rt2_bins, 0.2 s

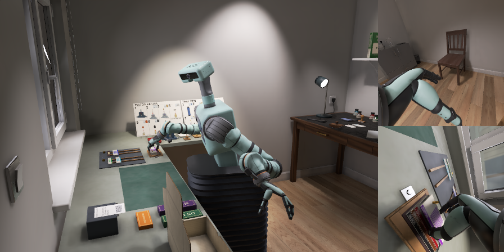R 406 -407 27, 11 -41 -90, 98 20 2, 24, tips 13 14 104, 13 64 105, 5 37 53. L -48 628 116, 23 52 -82, 91 -42 -2, 81, tips 13 10 103, 18 -89 104, 3 -90 105. Base. Camera 316 1463 649, -9 -97 -24, -100 9 -2

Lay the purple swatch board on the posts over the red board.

0 128 128 127 128 128 128 175 127 116 130 127 139 130 128 128 128 128 128 128 128 128 128 0 128 128 128 128 128 128 128 128 128 128 128 128
